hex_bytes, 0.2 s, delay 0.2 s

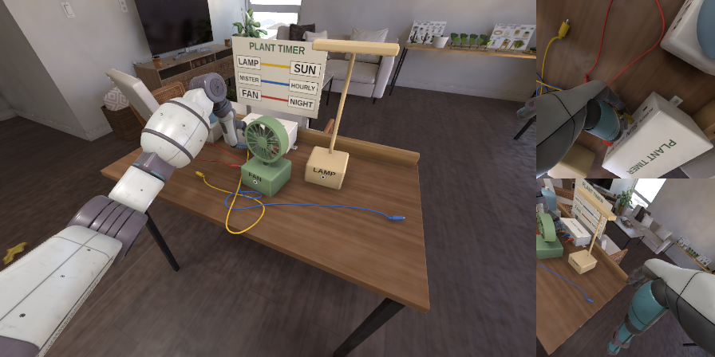R 422 139 257, 0 100 0, 7 0 100, 119, tips 21 -14 152, 30 130 154, 6 130 155. L -57 418 730, 72 44 53, 22 -88 43, 0, tips 22 -68 144, 30 -90 157, 9 -54 93. Base. Camera 479, 0 66 75, 100 0 0

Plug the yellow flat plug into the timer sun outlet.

8008008008008008000008008008008008008008008008008057FD7F48017B583FFFF800800800800800800800800800800800800
